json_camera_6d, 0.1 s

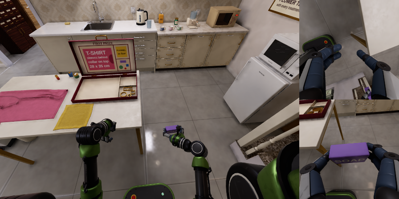R 147 200 790, -12 -26 96, 99 -11 10, 75, tips 0 -46 145, 12 46 147, -12 46 146. L -231 208 715, -2 52 85, 33 -80 50, 37, tips 0 28 145, 12 -26 147, -12 -27 146. Base. Head -6 49. Camera 847, 0 -66 -75
{"right": {"position": [0.147, 0.200, 0.790], "rotation": [-0.082, -0.958, -0.276, 0.989, -0.112, 0.096], "gripper": 0.075, "thumb": [0.000, -0.046, 0.145], "index": [0.012, 0.046, 0.147], "middle": [-0.012, 0.046, 0.146]}, "left": {"position": [-0.231, 0.208, 0.715], "rotation": [-0.944, -0.292, 0.156, 0.330, -0.802, 0.498], "gripper": 0.037, "thumb": [0.000, 0.028, 0.145], "index": [0.012, -0.026, 0.147], "middle": [-0.012, -0.027, 0.146]}, "base": [0.000, 0.000, 0.000], "head": [-0.099, 0.851]}

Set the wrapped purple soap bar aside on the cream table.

{"right": {"position": [0.148, 0.200, 0.790], "rotation": [-0.082, -0.958, -0.275, 0.989, -0.112, 0.095], "gripper": 0.060, "thumb": [0.000, -0.037, 0.145], "index": [0.012, 0.038, 0.147], "middle": [-0.012, 0.037, 0.146]}, "left": {"position": [-0.231, 0.208, 0.714], "rotation": [-0.944, -0.292, 0.157, 0.331, -0.802, 0.497], "gripper": 0.038, "thumb": [0.000, 0.028, 0.145], "index": [0.012, -0.026, 0.147], "middle": [-0.012, -0.027, 0.146]}, "base": [0.000, 0.051, 0.001], "head": [-0.098, 0.851]}
